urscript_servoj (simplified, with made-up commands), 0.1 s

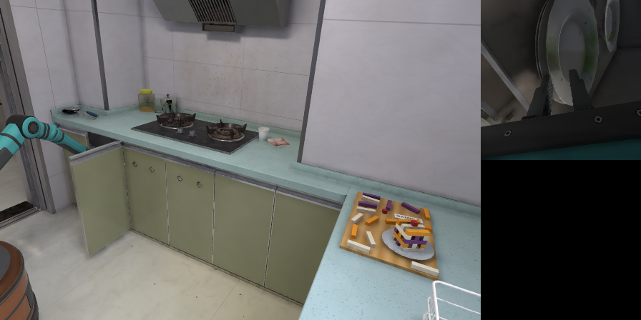R joints -1 55 76 80 -21 26, 1182 -62 56, 74 -34 -58, 53 -23 82, 24. Base. Camera -673 -1359 1030, 91 15 -39, 19 -98 6
servoj([-0.0139, 0.9626, 1.3341, 1.3896, -0.3607, 0.4536])
rq_move(199)
set_base([0.000, 0.000, 0.0000])

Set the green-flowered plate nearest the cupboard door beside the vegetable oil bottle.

servoj([-0.0202, 0.9664, 1.3747, 1.0471, -0.4527, 0.7900])
rq_move(200)
set_base([0.000, 0.000, 0.0001])
